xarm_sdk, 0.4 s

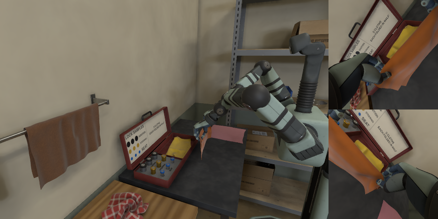R 501 -57 157, 0 0 -100, 100 1 0, 0, tips 17 38 101, 17 51 105, 4 36 104, -11 38 102. L 502 123 155, 0 1 -100, -100 0 0, 0, tips 15 -32 103, 17 -44 104, 6 -41 106, -11 -38 102. Base. Camera 268 1049 616, 41 -86 -30, -90 -43 -2
right.set_servo_cartesian([500.6, -56.8, 156.9, 179.7, 0.0, 90.5])
right.set_gripper_position(0)
right.move_thumb(17.0, 37.7, 101.3)
right.move_index(17.1, 50.8, 104.6)
right.move_middle(3.6, 36.0, 104.3)
right.move_ring(-10.7, 38.4, 102.2)
left.set_servo_cartesian([502.1, 123.1, 154.9, -180.0, 0.3, -89.8])
left.set_gripper_position(0)
left.move_thumb(15.4, -32.1, 103.4)
left.move_index(17.1, -43.8, 104.5)
left.move_middle(6.1, -40.8, 105.9)
left.move_ring(-11.1, -37.9, 101.9)
base.move(0.0, 0.0, 0.0)

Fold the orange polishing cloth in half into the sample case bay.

right.set_servo_cartesian([509.7, -58.1, 153.1, 179.7, -0.1, 90.5])
right.move_thumb(16.4, 54.7, 92.5)
right.move_index(16.9, 38.5, 100.1)
right.move_middle(4.4, 30.2, 100.5)
right.move_ring(-10.7, 38.3, 102.2)
left.set_servo_cartesian([511.6, 122.1, 150.9, -180.0, 0.3, -89.8])
left.move_thumb(15.2, -49.4, 96.0)
left.move_index(16.6, -34.4, 100.3)
left.move_middle(4.4, -32.7, 101.5)
left.move_ring(-11.0, -37.7, 101.8)
base.move(-0.1, 0.2, 0.0)
